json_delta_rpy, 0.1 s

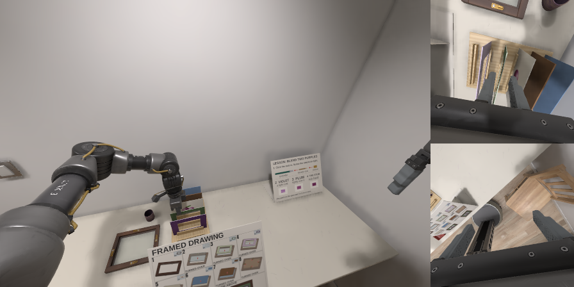R 452 -380 563, 0 0 -100, 0 -100 0, 110. L 516 308 156, 0 0 -100, 88 47 0, 26. Base. Head 14 32. Camera 137 21 821, 82 21 -53, 25 -97 0

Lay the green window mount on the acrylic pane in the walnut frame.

{"left": {"position": {"x": -0.2, "y": 0.0, "z": -5.8}}}
